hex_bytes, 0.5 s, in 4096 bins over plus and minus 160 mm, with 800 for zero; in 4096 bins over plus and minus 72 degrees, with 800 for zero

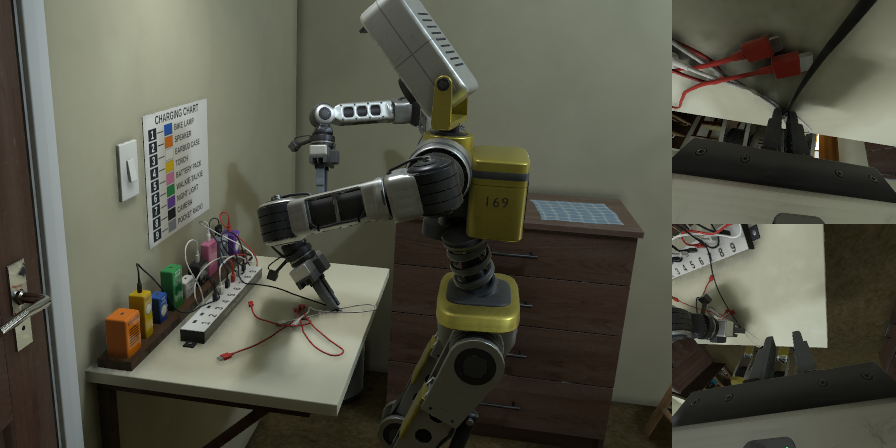R -25 460 1791, 3 93 -36, 20 35 92, 25. L 10 653 1499, 57 80 -18, 30 0 96, 8. Base. Camera 672, 1 29 96, 100 -3 0

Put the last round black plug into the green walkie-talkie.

800800800800800800C647A480077B800800800FFF800800800
